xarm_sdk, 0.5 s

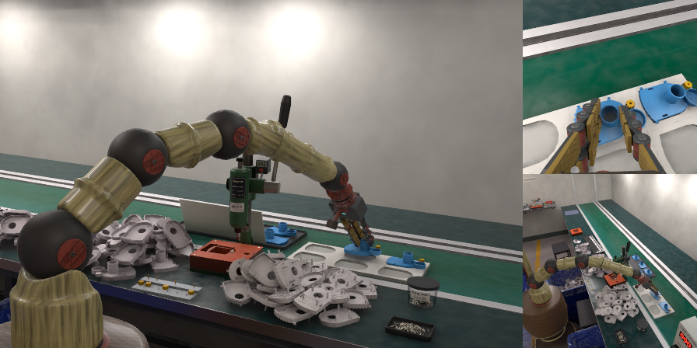R 951 -312 67, 61 -19 -77, -27 -96 1, 27. Base. Camera -725 -763 596, 89 42 -20, 43 -90 3
arm.set_servo_cartesian([951.0, -312.4, 67.3, 178.9, -39.6, -15.2])
arm.set_gripper_position(174)
base.move(0.0, 0.0, 0.0)

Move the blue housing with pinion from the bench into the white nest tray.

arm.set_servo_cartesian([958.2, -313.5, 54.4, 179.6, -36.6, -15.1])
arm.set_gripper_position(106)
base.move(-0.2, 0.0, 0.0)
